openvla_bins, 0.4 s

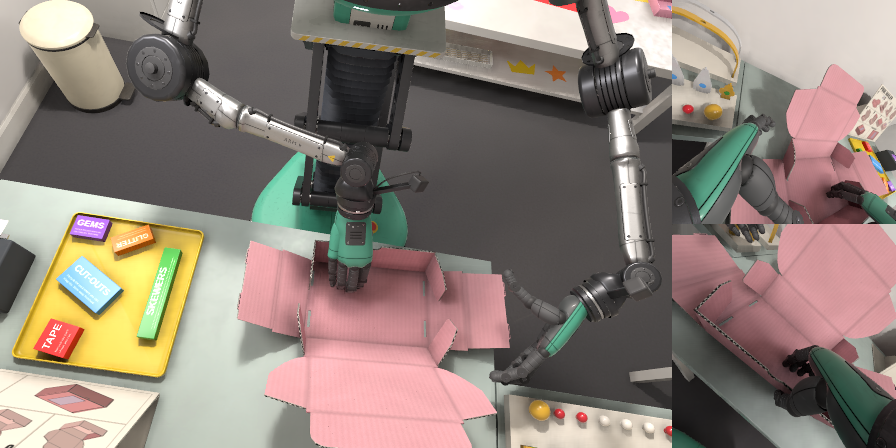R 34 67 795, -10 32 94, 2 95 -32, 42, tips 15 40 124, 22 97 126, 4 97 125, -12 97 122, -27 97 106. L 259 164 676, -93 -12 35, 17 -98 11, 96, tips 15 36 106, 21 -130 107, 4 -130 108, -13 -131 104, -31 -125 84. Base. Camera 1524, 10 -42 -90

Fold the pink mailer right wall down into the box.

128 128 128 128 128 128 59 130 140 123 128 128 128 128 128 128 128 128 128 128 128 128 128 128 128 128 128 128 255 128 128 128 128 128 128 128 128 128 128 128 128 128 128 128 128 128 128
